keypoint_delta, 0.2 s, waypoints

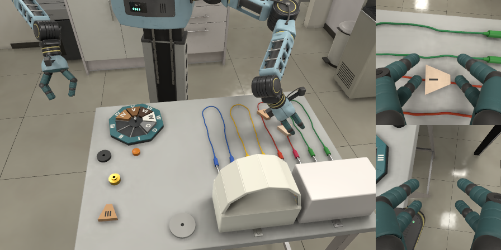R -459 676 825, 13 83 -55, -97 0 -23, 52, tips 19 -34 131, 19 34 131, -19 34 131, -19 -34 131. L 357 737 736, 58 81 11, 19 0 -98, 51, tips 19 34 131, 19 -34 131, -19 -34 131, -19 34 131. Base. Camera 786, -1 71 70, 100 1 0

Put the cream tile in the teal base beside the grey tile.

R500500500504500501496500499t500500500i500501500m500500500r500500500 L499513501499499504501499496t500500500i500500500m500500500r500500500 B500500500
